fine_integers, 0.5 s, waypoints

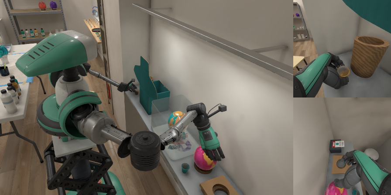R 544 -472 263, 58 -2 -81, -41 -87 -27, 62, tips 15 8 124, 22 85 125, 4 85 125, -13 86 121, -27 88 110. L 581 486 38, 65 -6 -76, -26 -95 -15, 33, tips 16 -22 124, 21 -71 126, 4 -69 125, -13 -65 122, -28 -67 109. Base. Camera -40 -852 936, 40 73 -55, 88 -47 2
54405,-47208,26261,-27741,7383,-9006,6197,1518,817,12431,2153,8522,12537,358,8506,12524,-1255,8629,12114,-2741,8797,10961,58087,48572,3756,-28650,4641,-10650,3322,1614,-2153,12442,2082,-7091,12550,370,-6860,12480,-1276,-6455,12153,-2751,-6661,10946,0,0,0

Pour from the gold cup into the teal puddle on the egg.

54445,-47181,26268,-27745,7382,-9005,6150,1524,825,12433,2151,8539,12537,361,8523,12526,-1251,8633,12110,-2805,8734,10943,58109,48569,3718,-28654,4671,-10617,4342,1629,-1486,12445,2086,-7741,12551,366,-7604,12485,-1278,-7289,12155,-2753,-7439,10945,6,-6,0
